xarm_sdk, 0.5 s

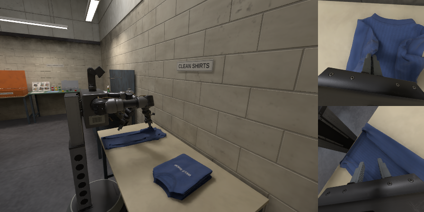R 273 21 135, -43 27 -86, 66 74 -10, 38. L 621 25 94, 32 24 -92, -3 -96 -26, 4. Base. Camera -89 -1366 722, 50 83 -24, 86 -51 2
right.set_servo_cartesian([273.2, 20.6, 135.3, -173.5, -29.7, 134.9])
right.set_gripper_position(297)
left.set_servo_cartesian([621.0, 24.8, 94.1, -164.0, -17.8, -6.5])
left.set_gripper_position(29)
base.move(0.0, 0.0, 0.0)

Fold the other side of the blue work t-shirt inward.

right.set_servo_cartesian([273.1, 20.7, 134.9, -173.5, -29.7, 134.9])
left.set_servo_cartesian([618.8, -15.2, 54.5, -159.3, -20.1, -8.7])
left.set_gripper_position(41)
